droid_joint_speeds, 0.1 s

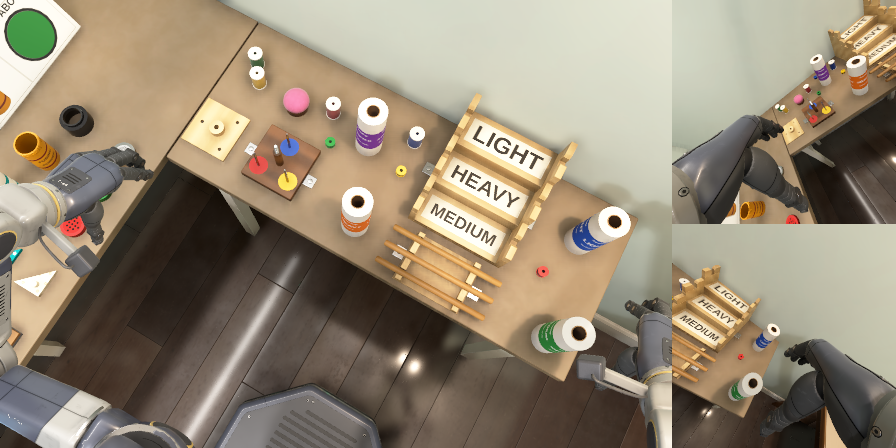R joints 46 96 -48 86 69 -102 31, 541 -255 288, 0 0 -100, 100 0 0, 96, tips 15 -12 123, 21 106 124, 4 106 125, -13 107 122, -28 104 102. L joints 91 90 -38 95 92 -105 5, 361 452 291, 0 0 -100, -100 0 0, 96, tips 15 12 123, 21 -106 124, 4 -106 125, -13 -107 122, -28 -104 102. Torso joints 459. Base. Camera 316 65 1080, 22 12 -97, 50 -86 0

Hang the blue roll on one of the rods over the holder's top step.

[0.00, 0.01, 0.02, -0.01, 0.00, -0.02, -0.01, 0.00, 0.000, 0.000, 0.000, 0.000, 0.000, 0.000, 0.000, 0.000, 0.000, 0.000, 0.000, 0.000, 0.000, 0.000, 0.000, 0.00, 0.02, -0.03, -0.02, 0.01, 0.03, -0.01, 0.00, 0.000, 0.000, 0.000, 0.000, 0.000, 0.000, 0.000, 0.000, 0.000, 0.000, 0.000, 0.000, 0.000, 0.000, 0.000, -0.100, 0.000, 0.000, 0.00]
